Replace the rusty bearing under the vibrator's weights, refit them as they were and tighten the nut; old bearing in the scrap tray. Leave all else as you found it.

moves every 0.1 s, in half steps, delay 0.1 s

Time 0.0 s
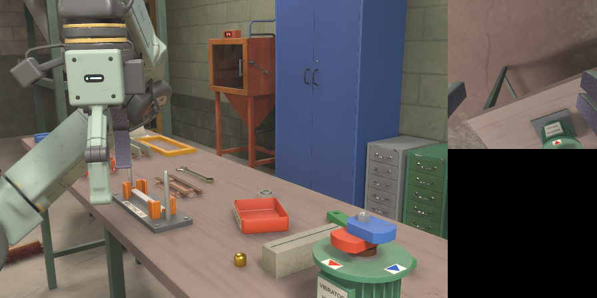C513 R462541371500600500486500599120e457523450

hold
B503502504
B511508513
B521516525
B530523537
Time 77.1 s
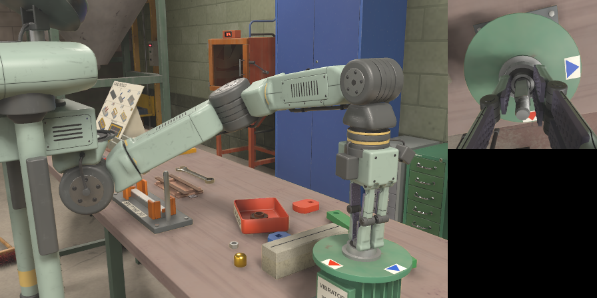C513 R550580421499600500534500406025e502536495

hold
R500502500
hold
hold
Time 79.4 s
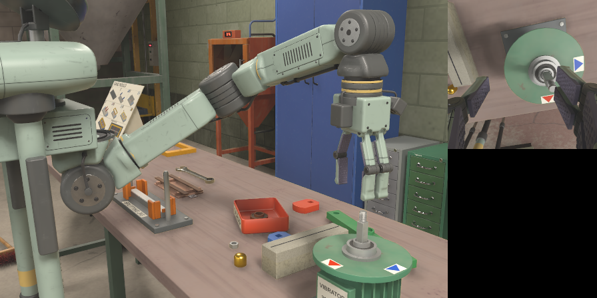C513 R550562438500600500536500407076e495528507

R501500608500496500500
R502500606501496502500
R502500606501496502500
R502500606503494501500
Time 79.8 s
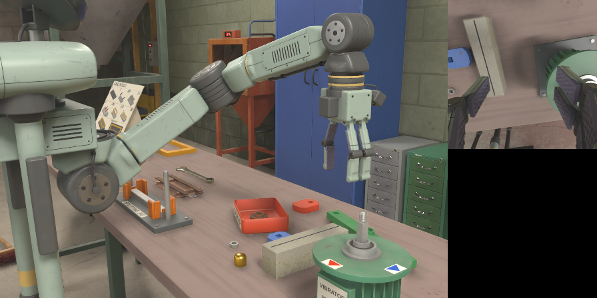C513 R551562462500600500538500408076e488529524

R502500606
R502500606500496500500
R502500610500494500500
R500500606
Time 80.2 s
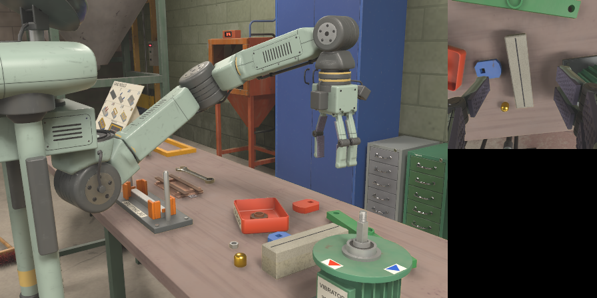C513 R551562486500600500542500409076e480530537

R501500604501496502500
R503500607500496500500
R501502608502496499500
R502500606502496499500
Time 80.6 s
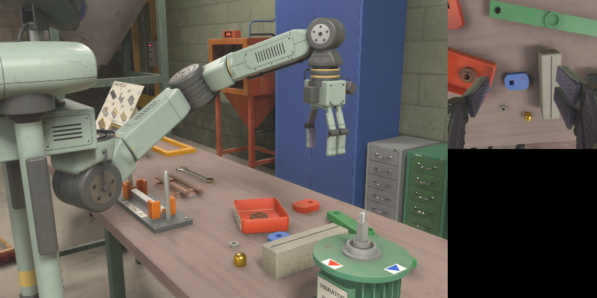C513 R551562510500600499545499410076e473532545

R502502606501494502500
R502510606
R501522604502496499500
R500540598502496499500
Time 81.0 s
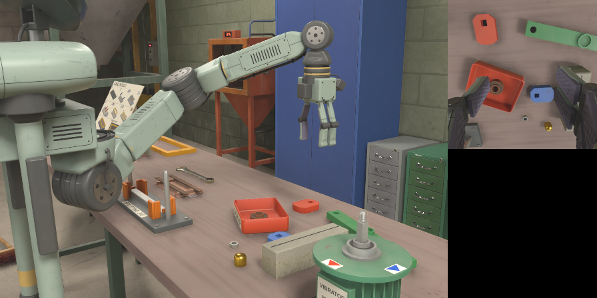C513 R552563533499600499548500412076e469535551

R500556586502496499500
R502576572502496499500e487546534
R501590554500494500500
R501598531500494500500
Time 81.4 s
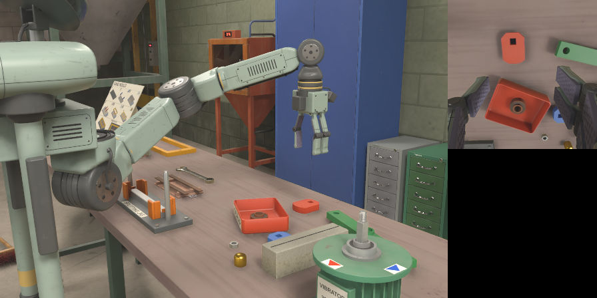C513 R552577551500600500550500414076e465544558

R500600516
R499596507502498499500
R501588502
R500562500
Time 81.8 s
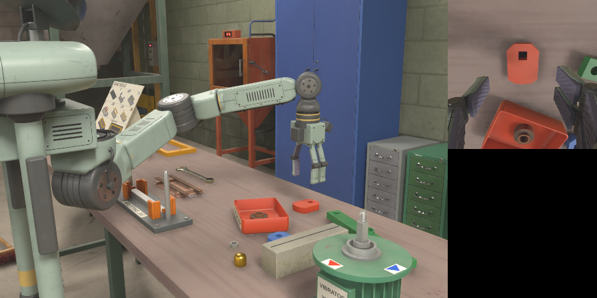C513 R552599554500600500553500415076e463554563

R500538500
R500516500
hold
hold
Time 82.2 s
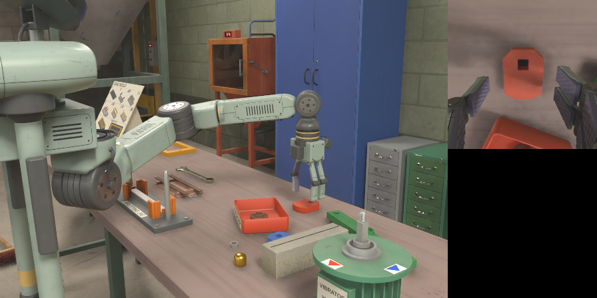C513 R552606554500600500553500415076e463556564

hold
R500500500
R500504500500500500496
R500512500
R500524500
R500534500500498500500
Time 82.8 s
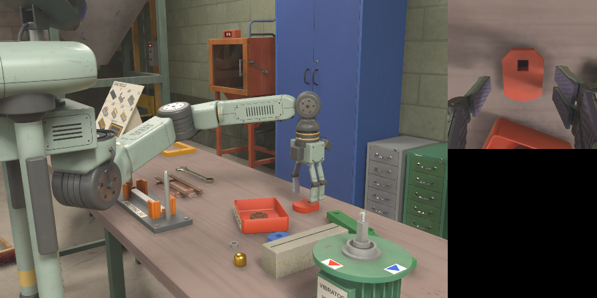C513 R552608554500600500553500415072e463557564

R500534500
R500524500
R500514500
hold
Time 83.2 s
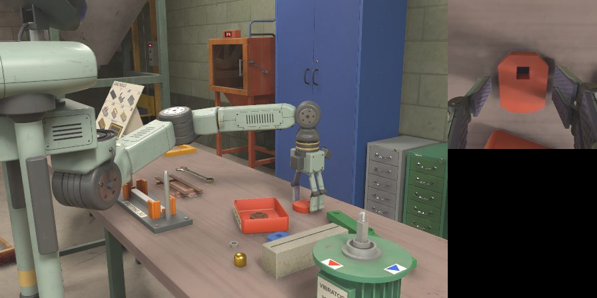C513 R552614554500600500553500415072e462560565

hold
R500498500500500500460
R500498500500500500460
R500500500500500500460
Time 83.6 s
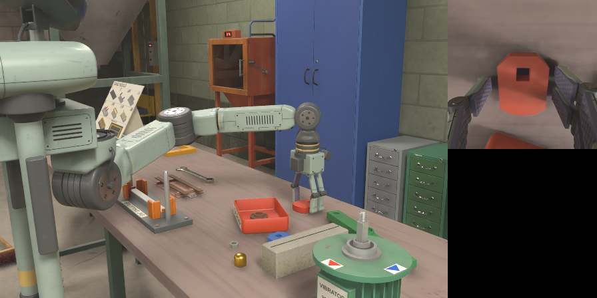C513 R552614554500600500553500415067e462560565

R500500500500500500460
R500500500500500500460
R500500500500500500460
R500500500500500500490
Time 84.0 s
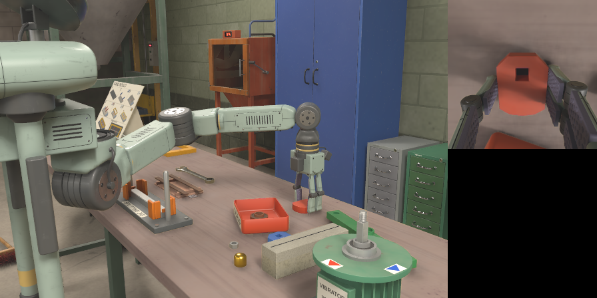C513 R552614554500600500553500415054e462560565

R500500500500500500490
R500500500500500500490
hold
hold
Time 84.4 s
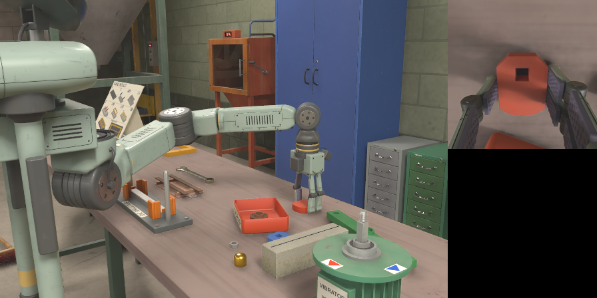C513 R552614554500600500553500415053e462560565

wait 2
R500488500
R500472500
R500442500
R500414500
R501398497
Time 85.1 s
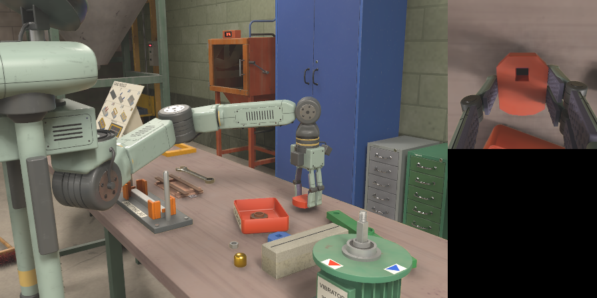C513 R552606554500600500553500416053e463554563

R501394493
R500392487
R499392478
R497400461
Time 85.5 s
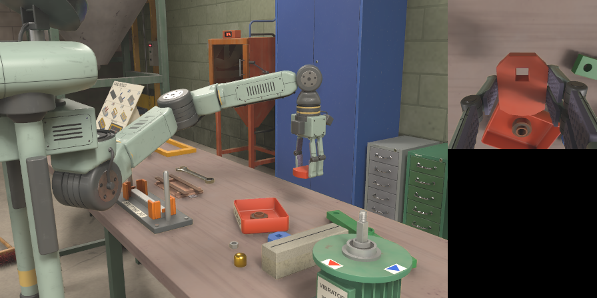C513 R552583552500600500554500416053e465543558

R497410447
R498424428
R497438413
R497460404
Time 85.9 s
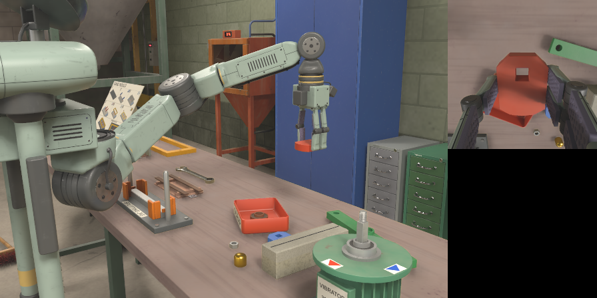C513 R551565539500600501553500415053e468534551

R496474398
R496488394498500501500
R496496394
R496498394
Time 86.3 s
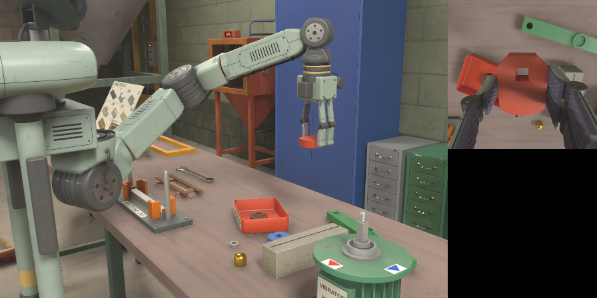C513 R550561516500600500554500416053e472531545

R496496391
R496496394e531496465
R495498392
R496498395
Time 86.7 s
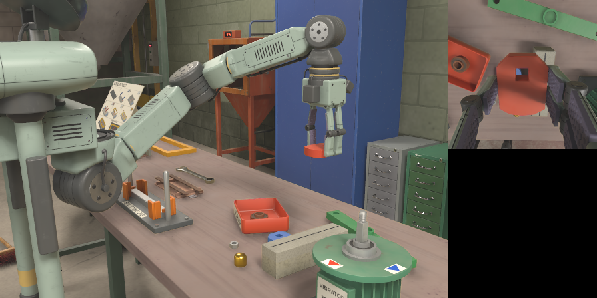C513 R549560493500600500553500415053e479529538

R496496394
R496496394e541504449
R496498394e548516445
R497498393500498500500e542510439
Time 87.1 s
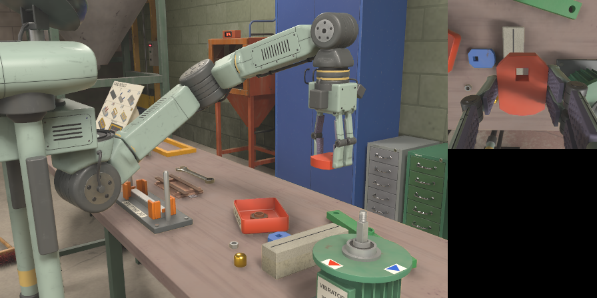C513 R548560469500600500554500416053e488530526

R496496394
R495496392
R496496394
R496498394
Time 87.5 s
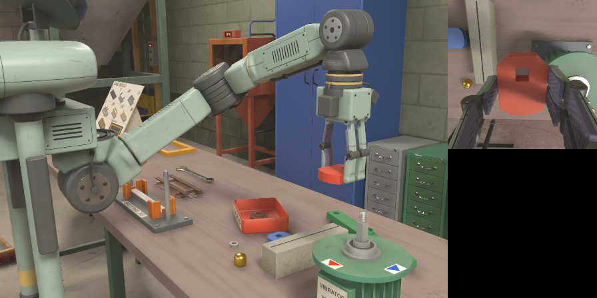C513 R548561446499600501554501416053e495529509

R495498396
R496500403
R496504420
R497510452
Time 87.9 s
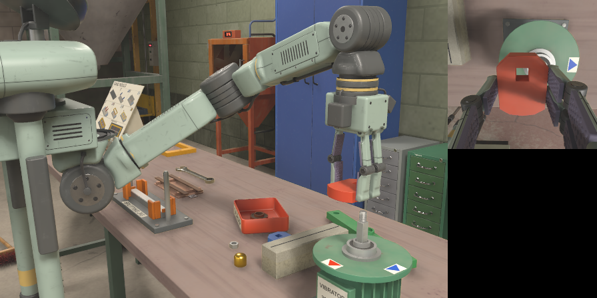C513 R547561424499600501554501416053e498529492

R499514478
R500510496
hold
hold
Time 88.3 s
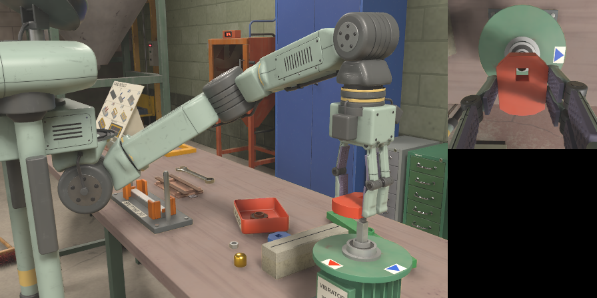C513 R547564419500600500554500416053e499530491

hold
R500496500
hold
R500500500
R500504500
R500508500
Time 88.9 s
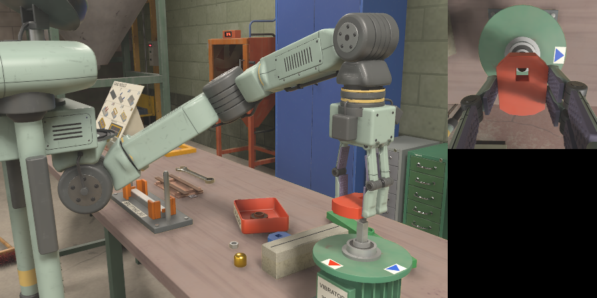C513 R547564419500600500554500416053e499530491

R498508501
R498508501
R500508500
R500510500
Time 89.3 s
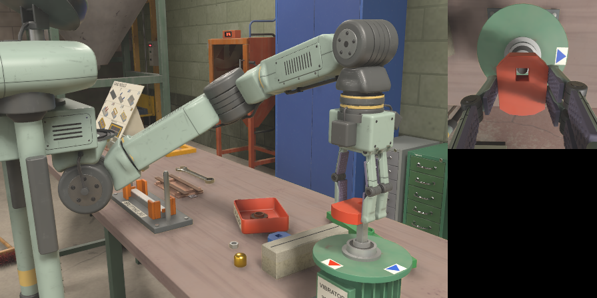C513 R546567419500600500554500416053e500531492

R500510500
R500508500
R500508500
R500504500
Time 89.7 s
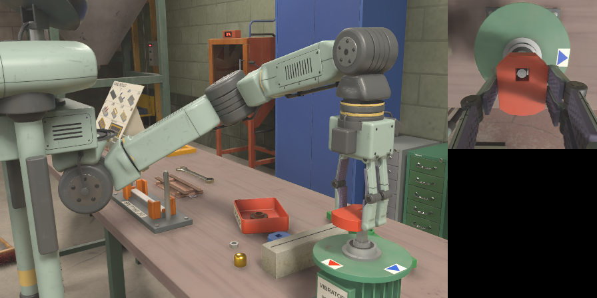C513 R546569419500600500554500416053e500532492

R500500500
hold
hold
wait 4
R498504501
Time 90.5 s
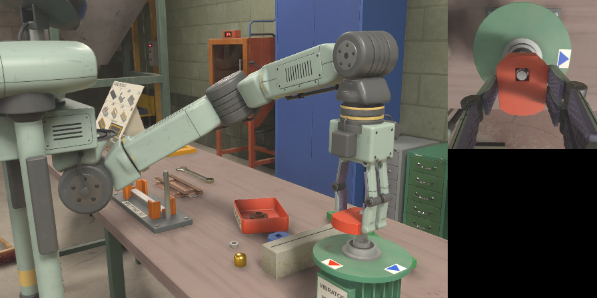C513 R547570419500600500554500416053e500532493

R498514501
R500524500
R500530500
R498526501
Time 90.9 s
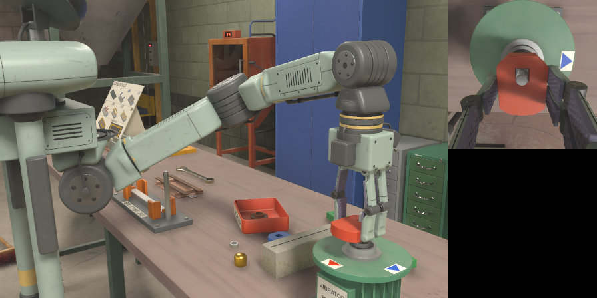C513 R546575419500600500554500416053e501534494

R498518501497500499518
hold
R500500500500500500500
hold
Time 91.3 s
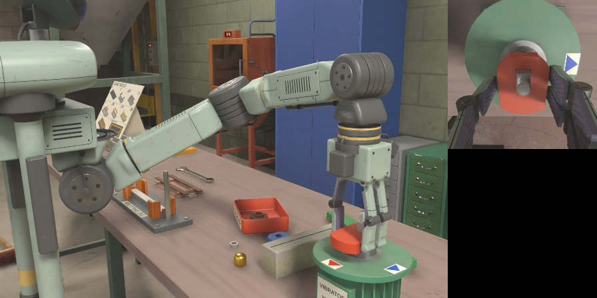C513 R546578419500600500554499416068e501535496

hold
hold
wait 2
R499488498
R500472500
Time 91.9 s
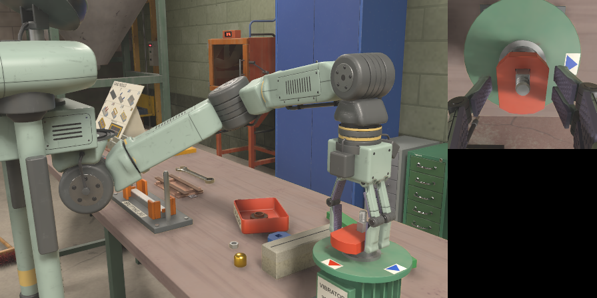C513 R546578419500600500554500416072e501535495

R500450500
R498436501500500500504
R498440505500502500500
R496454514500506500500
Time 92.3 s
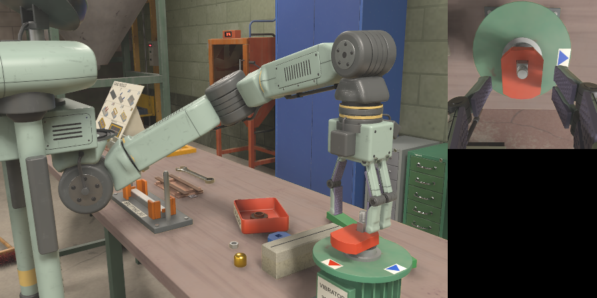C513 R546566419500600499554499416073e499530492

R491474539500512500500
R486488567500522500500
R481496587501532502500
R478500595501538502500
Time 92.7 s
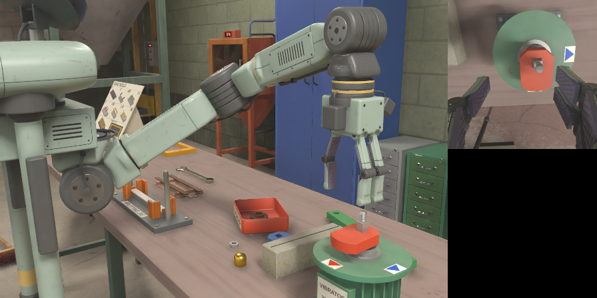C513 R544561430500600499543499410076e496529504

R476502599500544500500e479516593
R475500602500548500500e475522590
R477500601501550502500e473524582
R477500601503552501500e472526579
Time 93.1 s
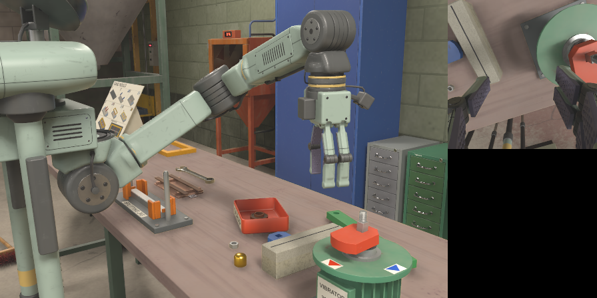C513 R538561452501600499510499400076e490533525

R476502599503552501500
R476504599501554502500
R477512601501554502500e449516575
R478524595501552502500e436502571
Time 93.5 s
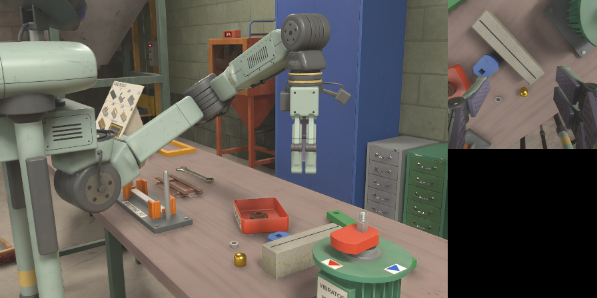C513 R533561474501600499469500405076e481538542

R480544586501552502500e440514566
R483562575501550502500e445524559
R486582559500548500500e455534551
R489592540500544500500e470544541
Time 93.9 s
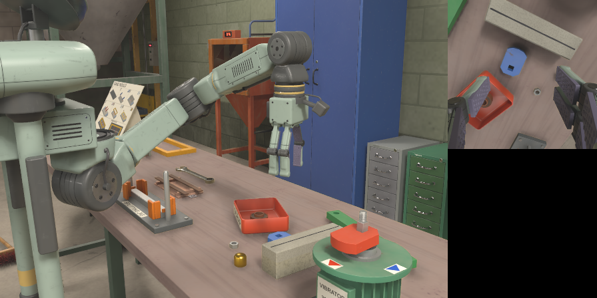C513 R529573492500600500436500424076e469543555

R494596523500540500500e477530528
R498600513500536500500e484532522
R498590505500522500500e495538516
R500584500500510500500
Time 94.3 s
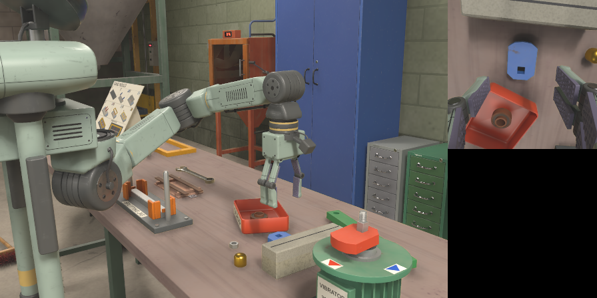C513 R528594496500600500417500445076e466551561

R500558500
R500534500
R500514500
hold
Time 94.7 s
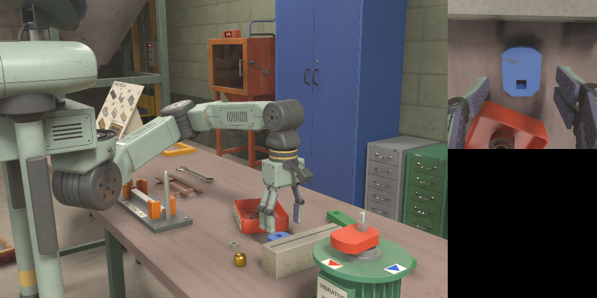C513 R528605496500600500415500447076e466556562

hold
hold
R502508499500500500496
R504518500
R504532500
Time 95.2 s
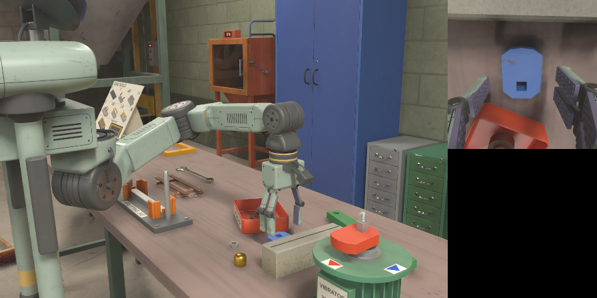C513 R528607496500600500415500447072e466556562

R502538499
R500530500
R500518500
R500510500
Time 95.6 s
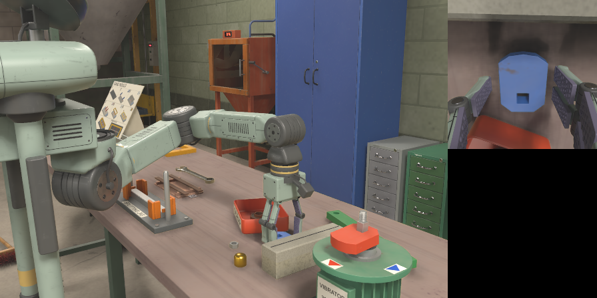C513 R528614496500600500415500447072e467559562

hold
hold
R500498500500500500460
R500498500500500500460
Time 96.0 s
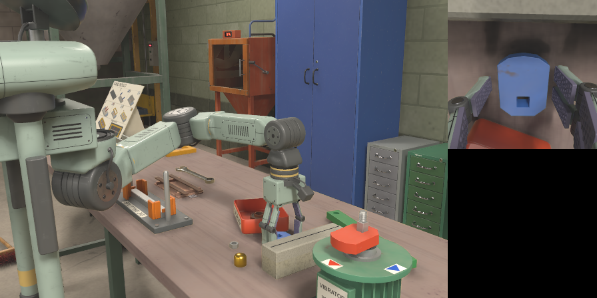C513 R528614496500600500415500447072e467560562

R500500500500500500460
R500500500500500500460
R500500500500500500460
R500500500500500500460
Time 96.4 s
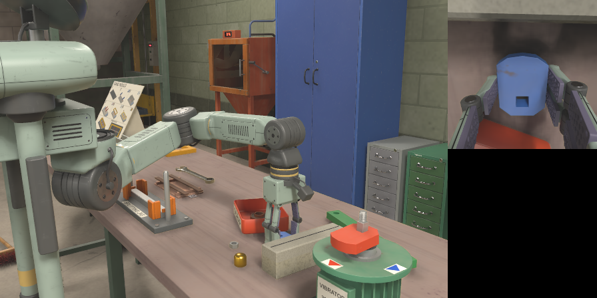C513 R528614496500600500415500447054e467560562

R500500500500500500490
R500500500500500500490
R500500500500500500490
hold
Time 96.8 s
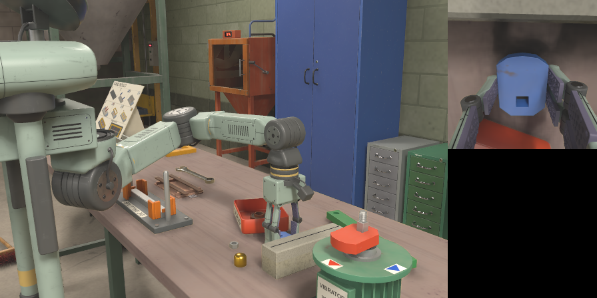C513 R528614496500600500415500447053e467560562

hold
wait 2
R500488500
R500474500
R500446500
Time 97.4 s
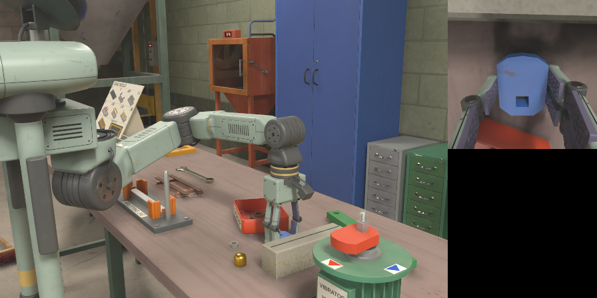C513 R528612496500600500415500447053e467558562

R500420500
R500404500
R501396497
R504394491
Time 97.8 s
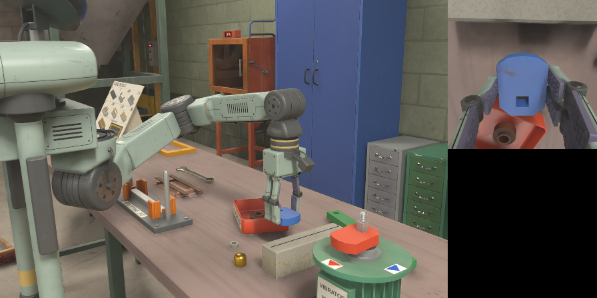C513 R528593496500600499415500447053e466549560

R506396481
R509402470
R512406459
R516422441
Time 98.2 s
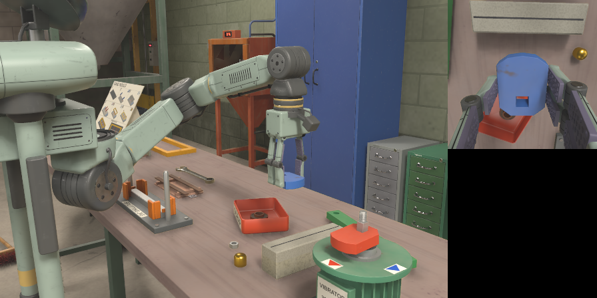C513 R530571490500600500415500447053e470537551

R522436427
R526454413
R527472406500498500500
R528486404
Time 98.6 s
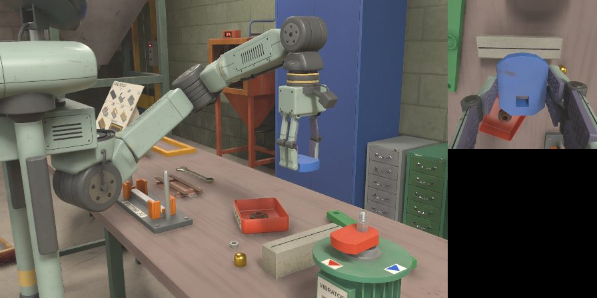C513 R536561472499600500416499446053e481530536

R530494403
R530498403
R531498400
R531498400
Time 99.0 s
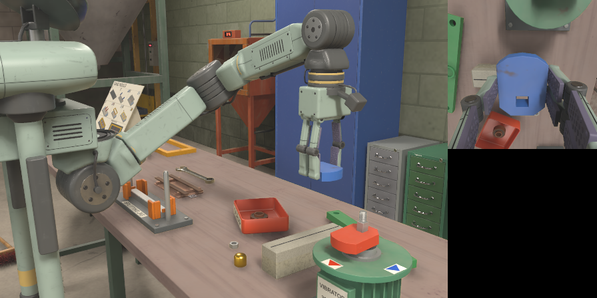C513 R542560450499600500416499446053e491528518

R531500400
R531500402
R529500405
R525502414
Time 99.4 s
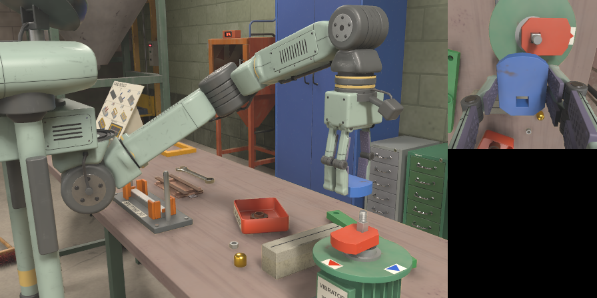C513 R549560428499600500416499446053e498529496

R522506427
R515512456
R508516482
R504510498499498498500
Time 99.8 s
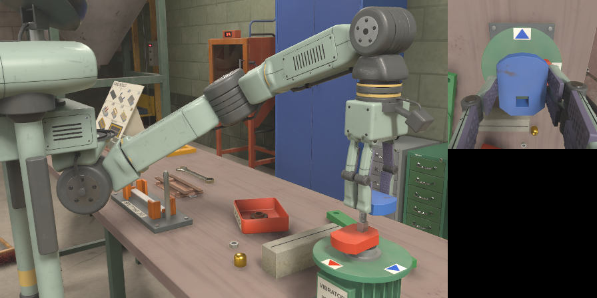C513 R552563417500600500416500446053e500531485

hold
R500498500500500500500
hold
R498498501
